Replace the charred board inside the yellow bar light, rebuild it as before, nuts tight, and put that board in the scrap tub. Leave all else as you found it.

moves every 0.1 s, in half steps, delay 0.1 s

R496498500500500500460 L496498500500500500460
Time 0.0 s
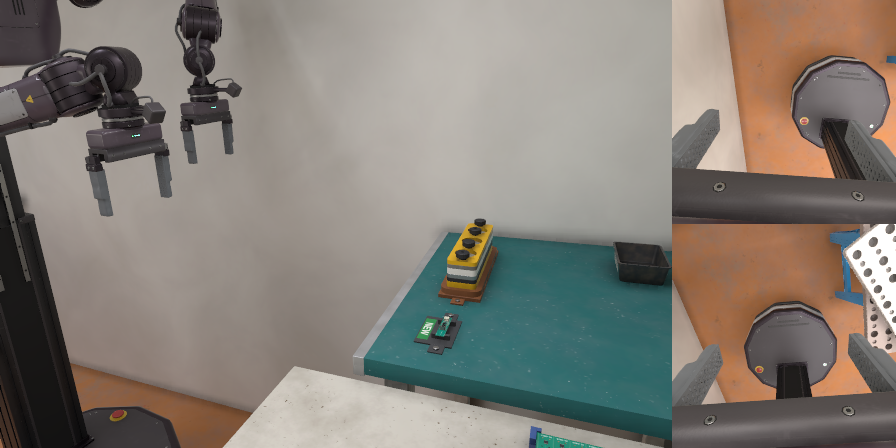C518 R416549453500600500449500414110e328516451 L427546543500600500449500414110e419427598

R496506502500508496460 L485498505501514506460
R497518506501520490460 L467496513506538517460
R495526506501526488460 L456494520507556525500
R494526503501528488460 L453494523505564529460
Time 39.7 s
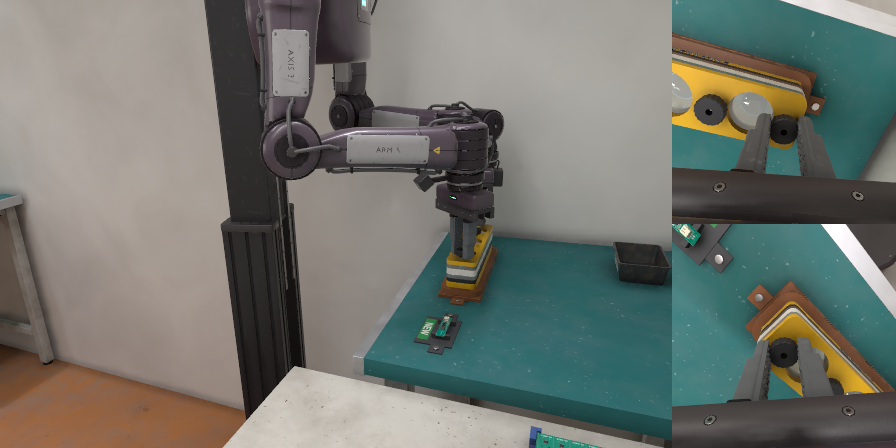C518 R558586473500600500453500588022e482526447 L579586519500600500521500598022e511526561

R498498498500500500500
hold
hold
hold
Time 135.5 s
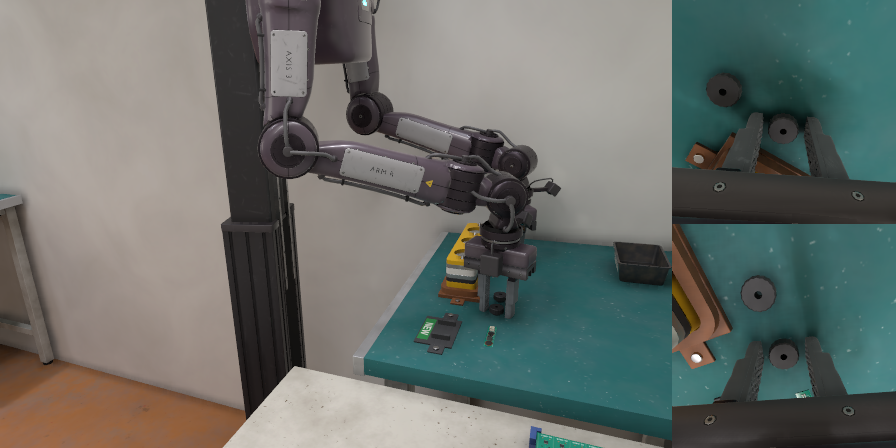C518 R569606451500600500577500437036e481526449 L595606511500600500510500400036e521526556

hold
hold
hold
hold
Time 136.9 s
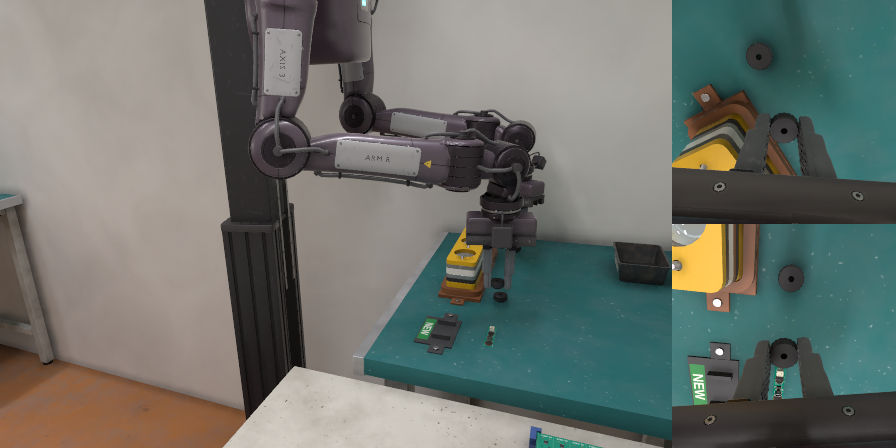C518 R568590451500600500600500497022e479526446 L595590511500600499571500429023e516526554

R495458510500398500500 L491460505502396500500
R486470517500400500500 L483468508500396500500
R479482526500400500500 L473480513500396500500
R472490533500398500500 L464490516500396500500
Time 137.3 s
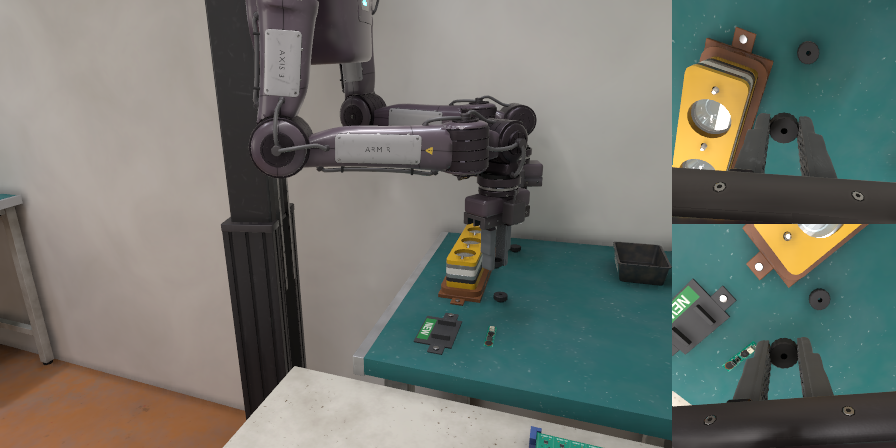C518 R566583454501600500573500569022e478525449 L592583512500600500600500503023e516526557

R470498539500398502500 L460498518500396500500
R470502541500400502500 L456502520500396500500
R470504541502400500500 L454504521502396500500
R470504541502400500500e492500497 L456502520502398500500
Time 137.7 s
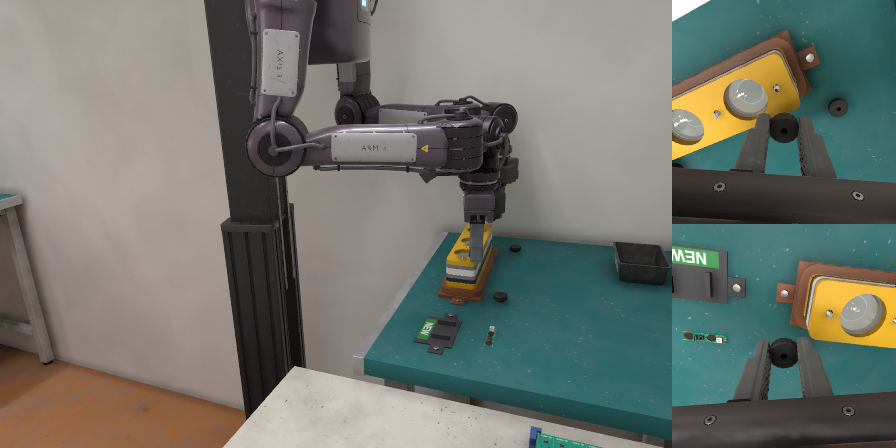C518 R560584463500600500502500600022e477525449 L583584516500600500567500575023e513526562

R470502539500406500500 L456504520500402502500e486500523
R474502536500418500500 L460502516500412502500e476498518
R484502520500450500500 L477500510500446500500e487498511
L492500503e498500500
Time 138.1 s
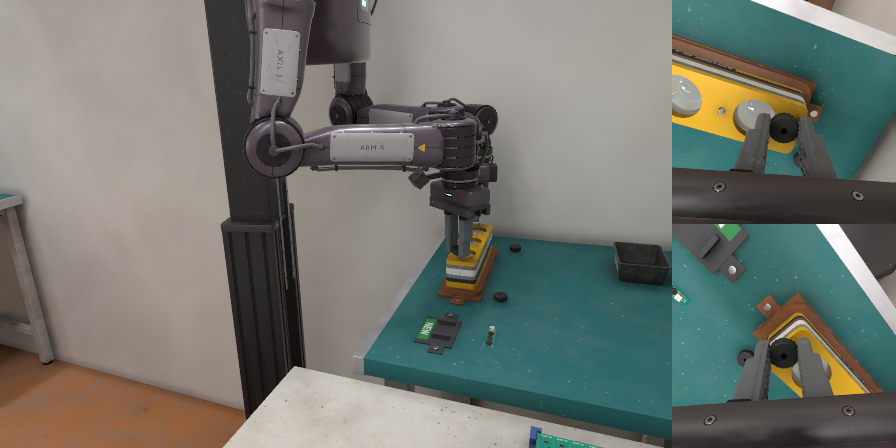C518 R555584470501600500446501584022e477525447 L575584520500600500512500599023e510526566

Le502500498
hold
R498498502500500500500
hold
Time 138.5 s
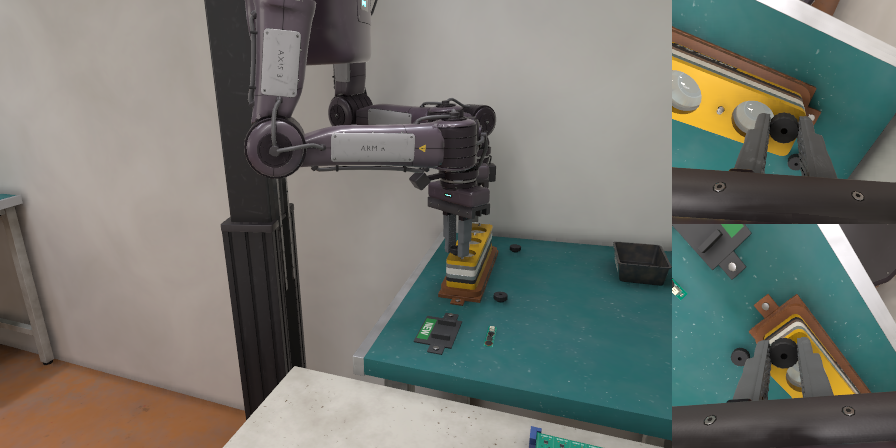C518 R555584470500600500446500584022e477525448 L575584520500600500511500599023e510526566

L500498500
R504500504 L508498499
R511500507 L514498499
R515498510 L518498500
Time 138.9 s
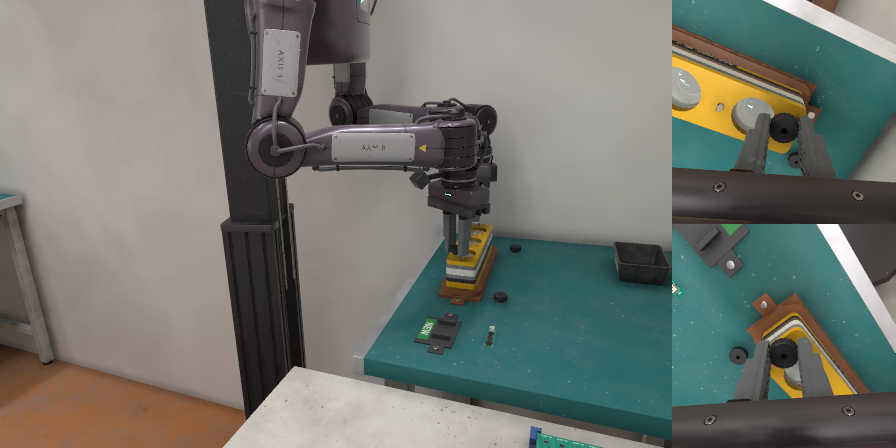C518 R556584471500600500446500584022e478526448 L577584520500600500511500599023e511526565

R513500509 L516500500
R507504507 L508504499
R502506502 L500506500
R496504500
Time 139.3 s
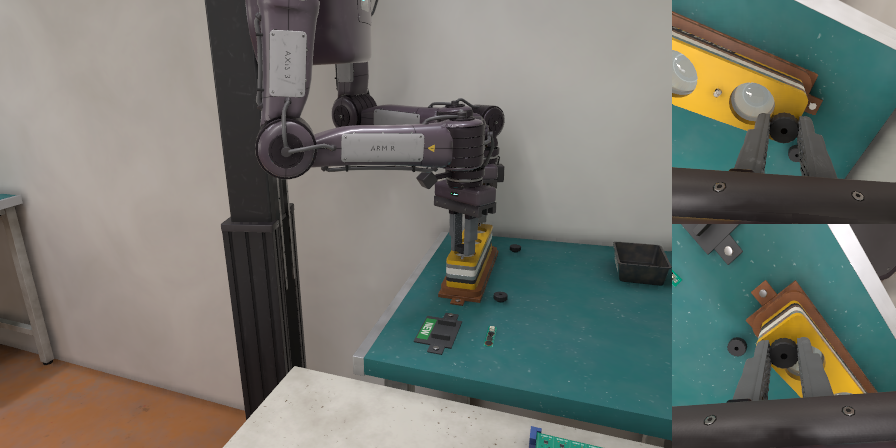C518 R558585473500600500446500584022e481526448 L579585520500600500511500599023e511526562

hold
L498500500
hold
hold
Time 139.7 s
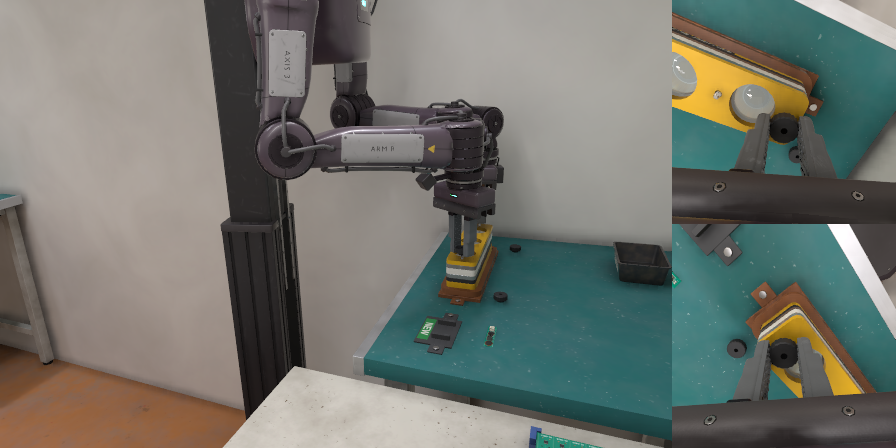C518 R558585472500600500446500584022e480526447 L579585519500600500511500599023e511526562

hold
R500506500 L498504500
R500510502 L498510500
R498508500 L498508500
hold
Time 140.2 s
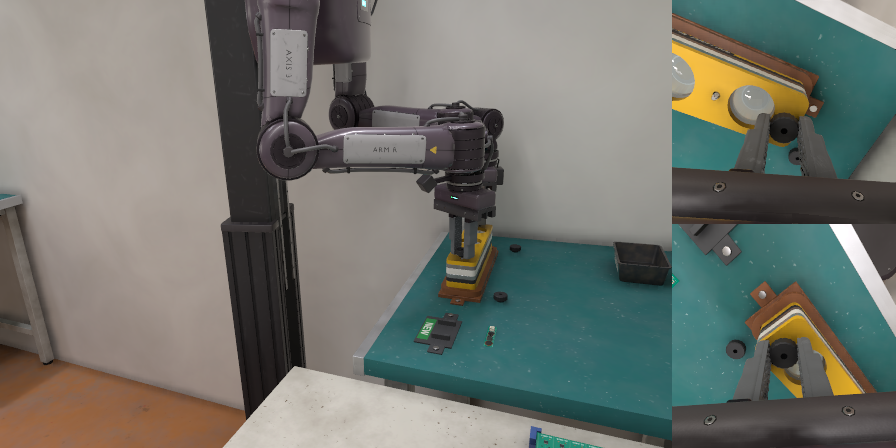C518 R558587473500600500446500584022e481526445 L579587519500600500511500599023e510526559

hold
R498500500500548500500 L498500502502548500500
R498500500500598500500 L498500502502596500500
R498500500500612500500 L498500502500612500500
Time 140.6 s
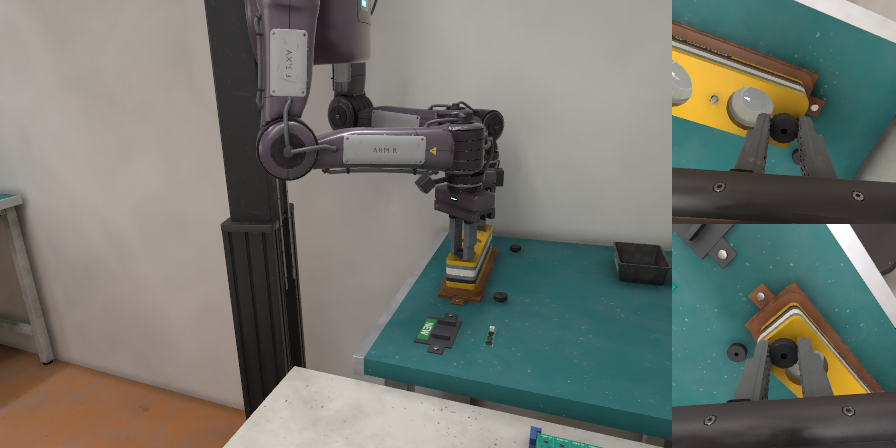C518 R558587473500600500469500595022e479526445 L579587519500600500536500593023e508526561

R498500500500612500500 L498500502500614500500
R498500500500612500500 L498500502500614500500
R498500500500612500500 L498500502500612500500
R498500500500614500500 L498500502500614500500
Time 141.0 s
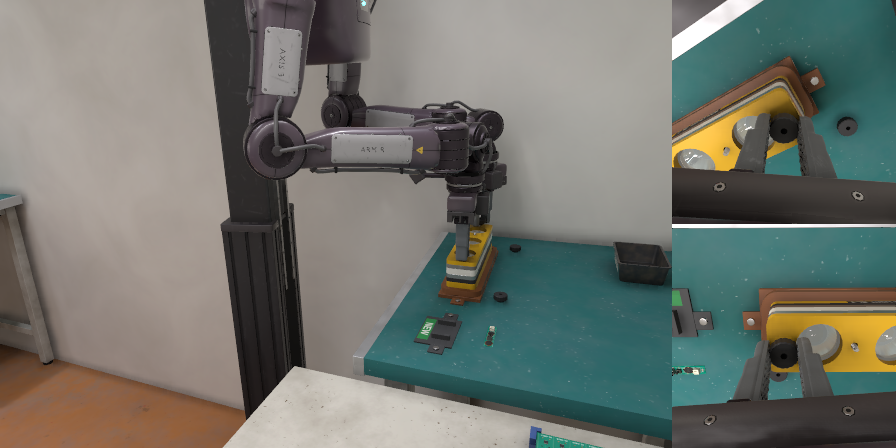C518 R558587473500600500543500590022e476525444 L579587519500600500590500543023e505526563

R498500500500612500500 L498500502500614500500
R498500500500612500500 L500500502500614500500
R498500500500612500500 L500500502500614500500
R498500500500612500500 L500500502500614500500
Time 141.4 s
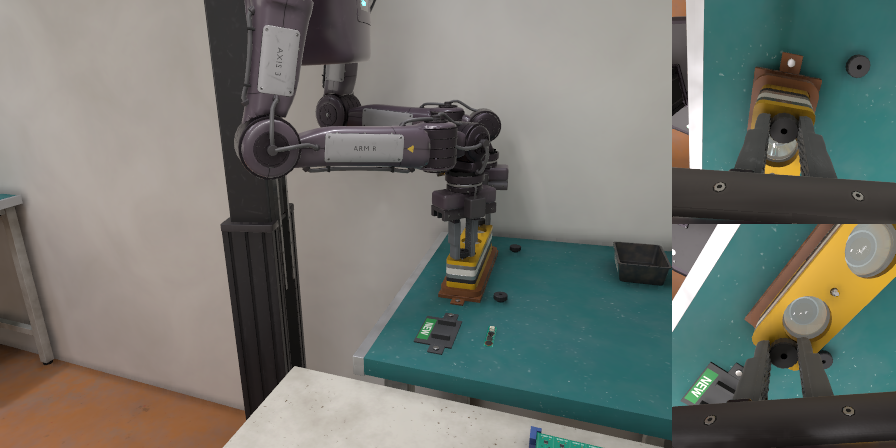C518 R558587473500600500599500514022e473524442 L579587519500600500586500448023e502525565

R498500500500612500500 L500500502500612500500
R498500500500612500500 L500500502500612500500
R498500500500612500500 L500500502500614500500
R498500500500612500500 L500500502500614500500
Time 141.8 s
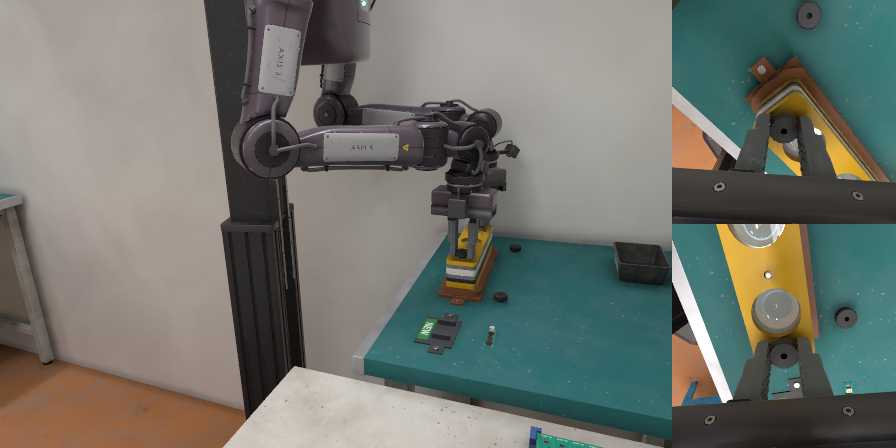C518 R558587473500600500574500433022e474524441 L579587519500600500516500401023e501525564

R498500500500612500500 L500500502500614500500
R498500500500612500500 L500500502500612500500
R498500500500612500500 L500500502500612500500
R498500500500612500500 L500500502500614500500
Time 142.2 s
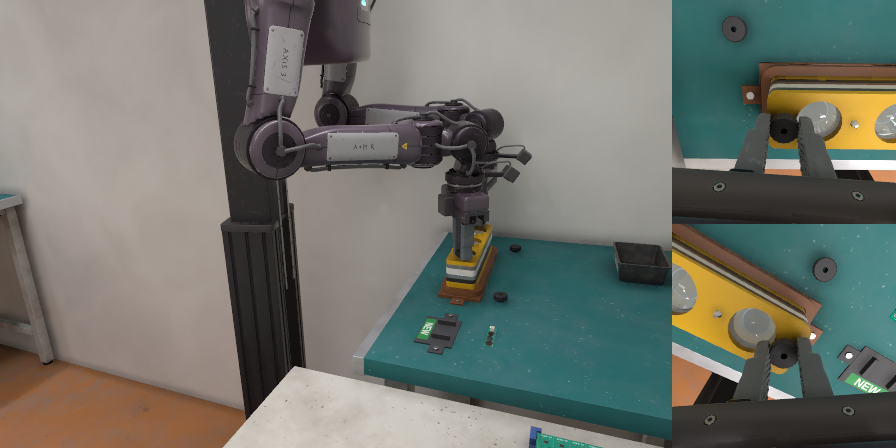C518 R558587473500600500497500400022e476525442 L579587519500600500435500424023e502526563

R498500500500614500500e527504511 L500500502500614500500e525504491
R498500500500614500500 L500500502500614500500
R498500502500612500500 L500500502500612500500
R498500502500612500500 L500500502500612500500
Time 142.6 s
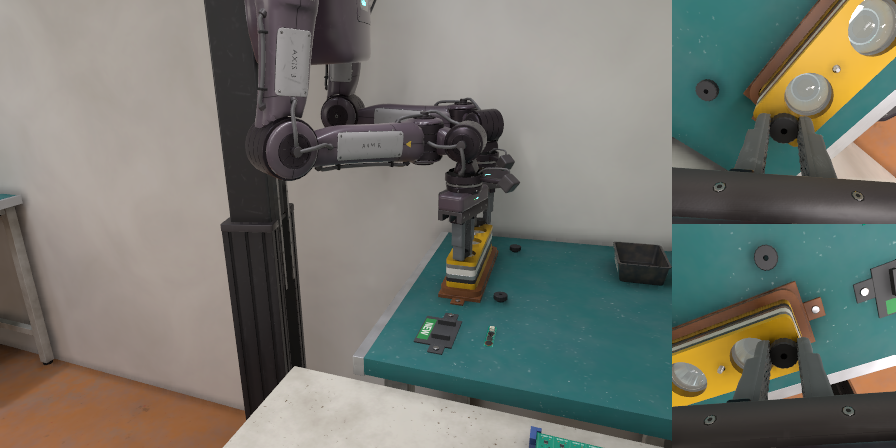C518 R558587472500600500421500439022e481526444 L579587519500600500400500502023e507526561

R498500502500612500500e513502509 L500500502500614500500
R498500502500612500500e502500502 L500500502500614500500e516502500
R498500500500612500500e500500502 L498500500500612500500e504500504
R498500500500612500500e500500502 L498500502500612500500e502500504
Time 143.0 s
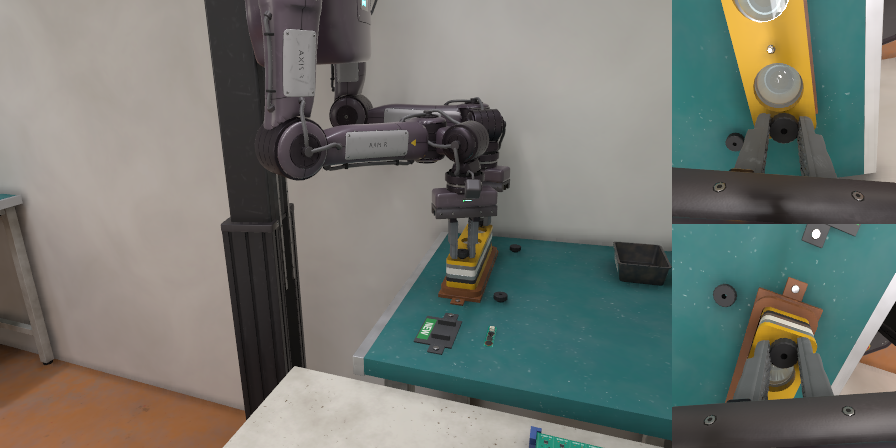C518 R558587473500600500402500521022e483526445 L579587519500600500437500578023e510526560

R498500500500612500500e502502500 L498500502500614500500e502502502
R498500500500612500500e504502502 L498500502500614500500e502502500
R498500500500614500500e502500502 L498500502500612500500e502500502
R498500500500614500500e502500504 L498500502500612500500e504500502
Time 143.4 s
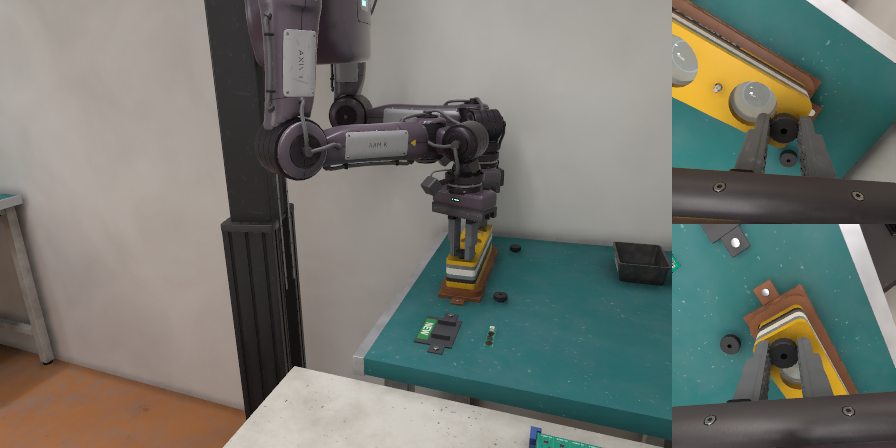C518 R558587473500600500452500588022e483526445 L579587519500600500519500598023e510526560

R498500500500606500514e504502502 L498500502500606500513e504500500
R498500500500564500500 L498500502500566500500
R498500500500522500500
hold
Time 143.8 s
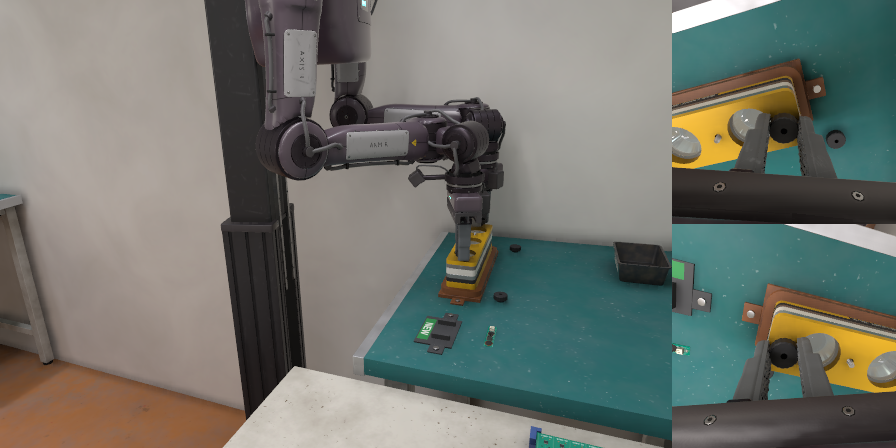C518 R558587472500600500512500599035e483526445 L579587519500600500572500569024e510526560

hold
L500498500500500500500
R500498500500492500500 L500498498500492500500
R500498500500450500500 L498498498500452500500
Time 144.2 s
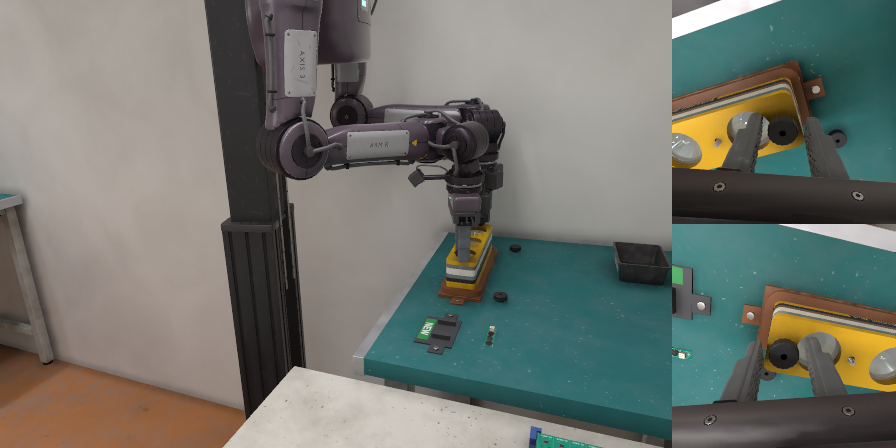C518 R558587473500600500512500599036e483526445 L579587520500600500572500569036e510526560

R498500500500408500500 L498500500500408498500
R496500500500392500500 L496498500500390498500
R496498500500388500500 L496498500500388500500
R498498500502388500500 L498500500500388500500
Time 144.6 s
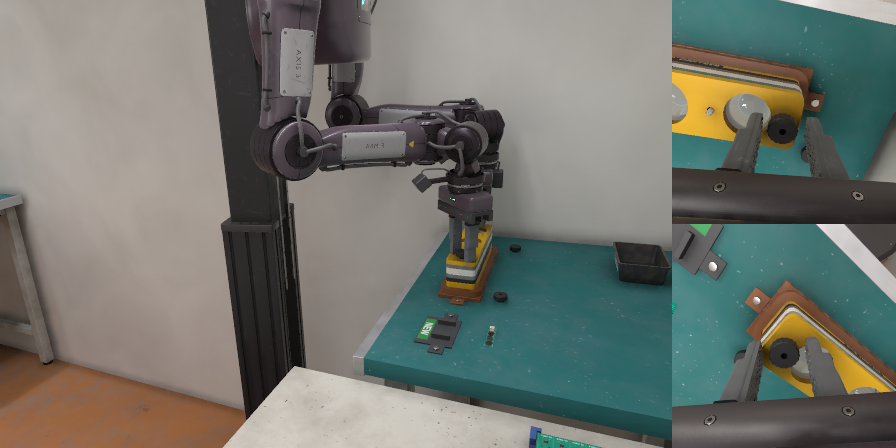C518 R558587473500600499446500584036e479526442 L579587520500600500511500599036e505526561

R500498498502388500500 L500500500500388498500
R498500500502388500500 L500498500500388498500
R498498502500388498500 L498498500500388500500
R498498502500388498500 L498498500500388500500
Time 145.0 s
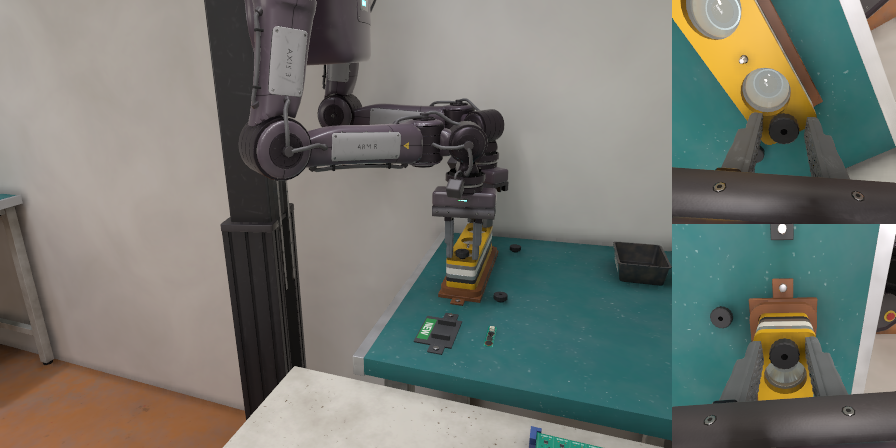C518 R558587472500600500401500513036e475525441 L579587519500600500431500572036e502526563

R498500500500388500500 L498500500500388500500
R498500500500388500500 L498500500500390498500
R498500500502388500500 L498498500500388498500
R498498500500388500500 L498498502500388500500
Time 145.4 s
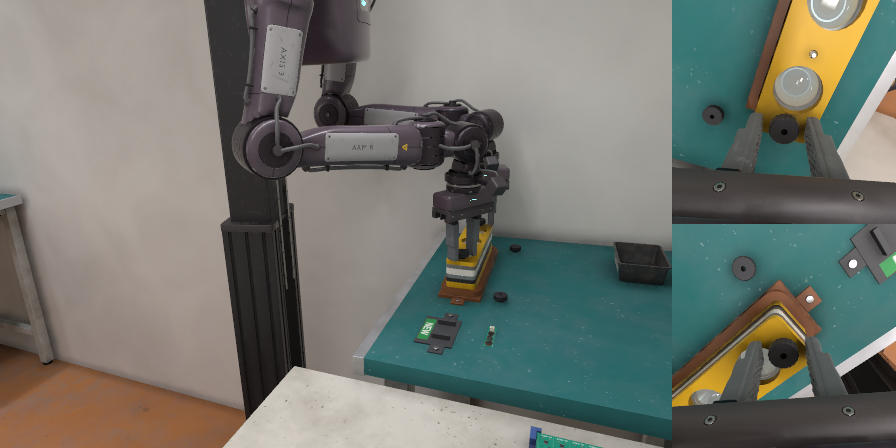C518 R558587473500600500419500441036e474524441 L579587519500600500400500505036e501525564

R498498502500388500500 L498500502500388500500
R500500500500388500500 L500500500500388500500
R498500500500388500500 L500498500500388500500
R498498500500388500500 L498498500500388500500
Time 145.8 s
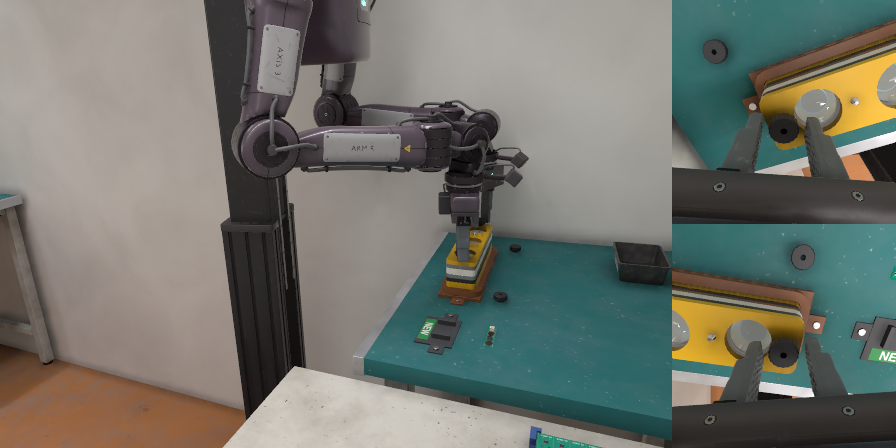C518 R558587473500600500505500400036e474524442 L579587520500600500440500420036e502525565

R498498502500388500500 L498498500500388500500
R500500502500388500500e523506512 L498500500500388500500
R498500500500388502500 L498500500500388500500e525504489
R498498500500388502500 L500498502502388500500
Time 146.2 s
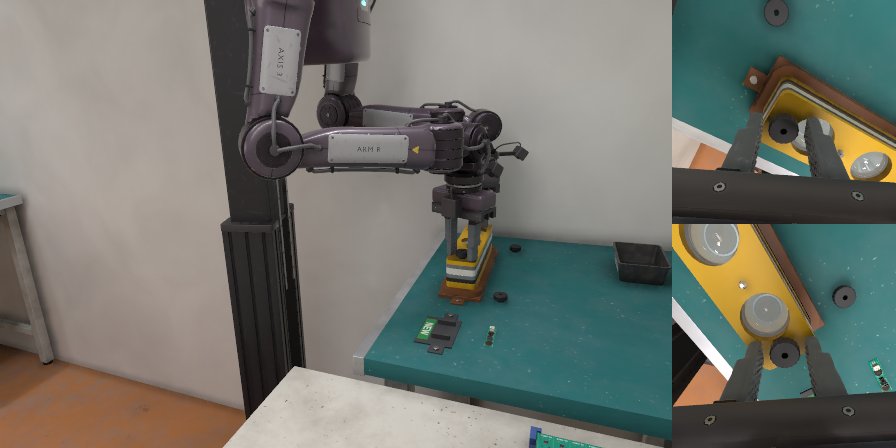C518 R558587473500600500580500440036e477525444 L579587520500600500524500403036e505526563

R498498502500388500500 L498498502500388500500
R498500500500388500500 L498500502500388500500
R498500500500388500500 L496500500500388500500
R498498500500388500500e514500501 L498498500500388500500e513500491
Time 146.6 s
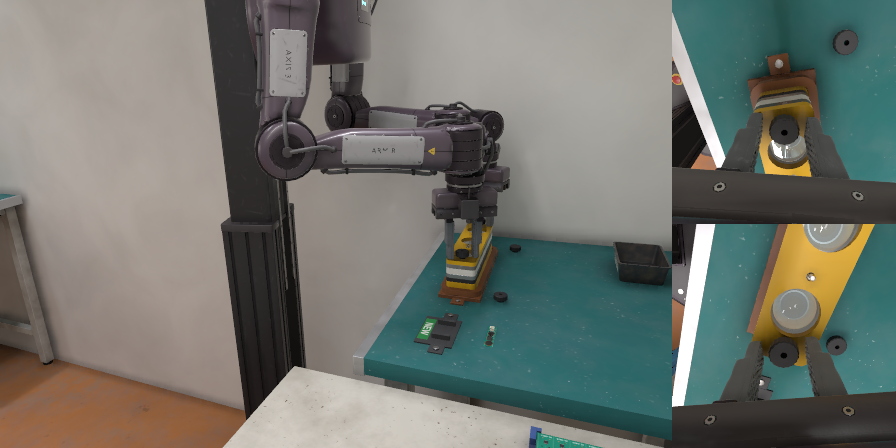C518 R558587473500600500598500522036e483526445 L579587520500600500590500456036e509527559

R498498500500388500500e500498500 L498498500500388500500e504498500
R496500502500388500500e500498502 L498498502500388500500e502498502
R498500502500388500500e500500500 L498498502500388500500e500500500
R500498502500388500500e502500500 L498500500500388500500e502500498
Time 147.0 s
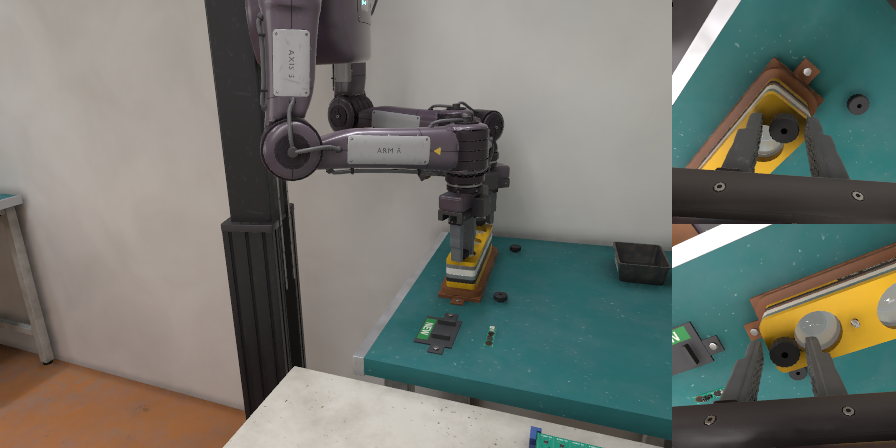C518 R558587473500600500546500589036e483526445 L579587520500600500592500540036e509526560

R498498500500388500500e504500500 L500500500500388500500e502500498
R498500500500388500500e502500500 L500498500500388500500e502500498
R498500500500394500479e502500500 L498498500500394498479
R498498500500434500500 L498498500500434498500e504500496
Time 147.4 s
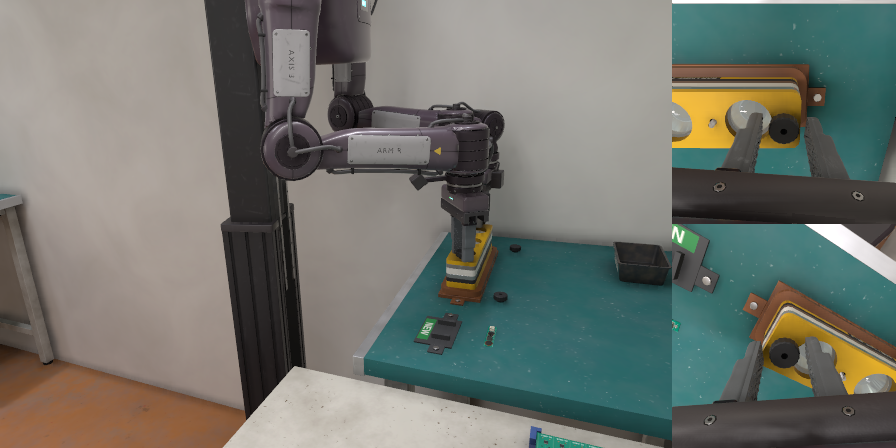C518 R558587473500600500463500593036e483526445 L579587520500600500529500596036e510526559

hold
R498500502500498500500
R498500502
hold
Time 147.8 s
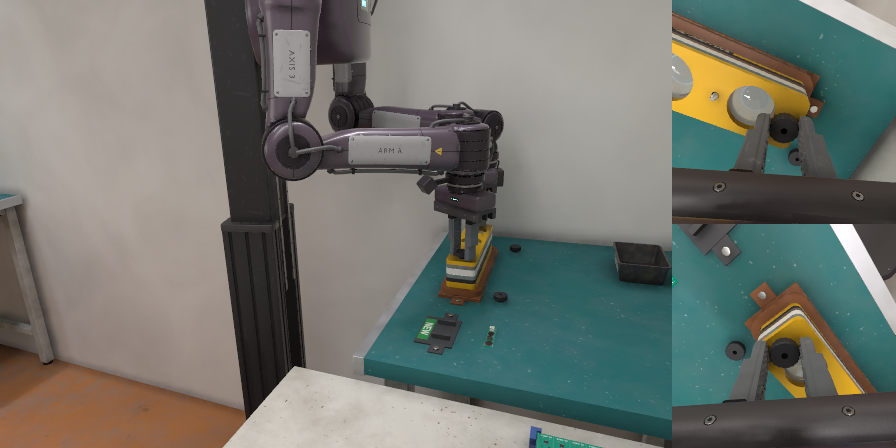C518 R558587473500600500446500584023e483526445 L579587519500600500511500599024e510526559

hold
hold
R498500500500548500490 L498500502500548500500
R498500500500598500500 L498500502500596500500
R498500500500612500500 L498500502500612500500
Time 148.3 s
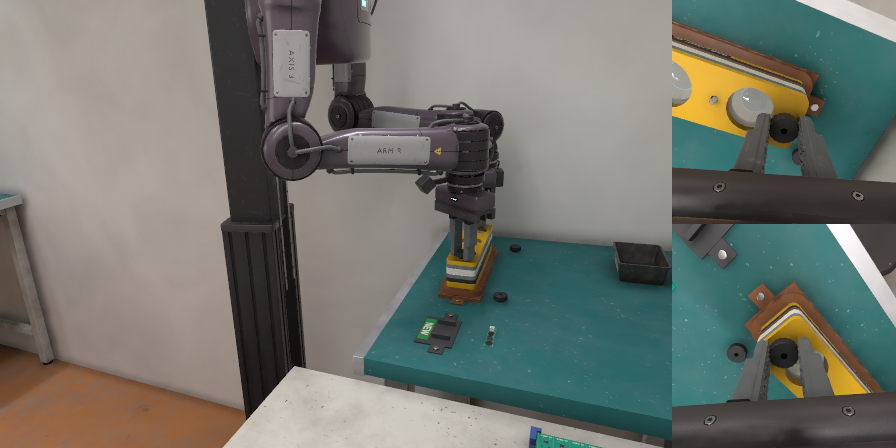C518 R558587473500600500469500595023e481526445 L579587519500600500536500593024e508526561

R498500500500612500500 L498500502500614500500
R498500500500612500500 L498500502502614500500
R498500500500612500500 L498500502502614500500
R498500500500612500500 L498500502500612500500
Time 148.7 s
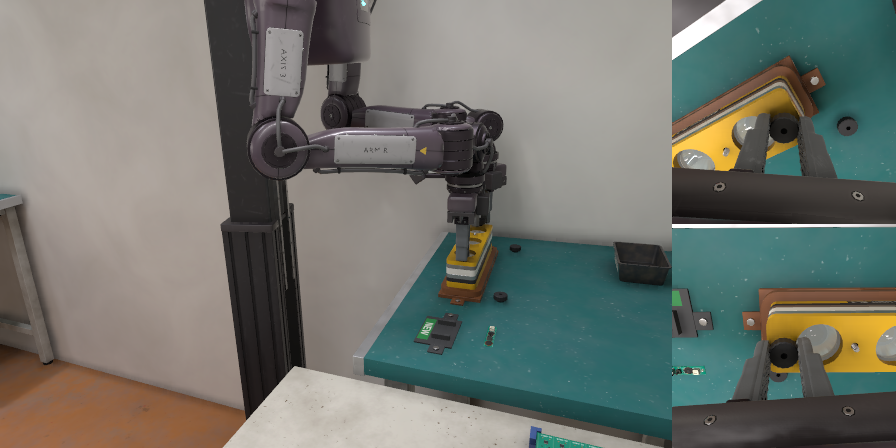C518 R558587473500600500553500585023e476525444 L579587519500600500595500532024e504526564

R498500500500612500500 L498500502500614500500
R498500500500614500500 L498500502502614500500
R498500500500612500500 L498500502502612500500
R498500500500612500500 L498500502500614500500
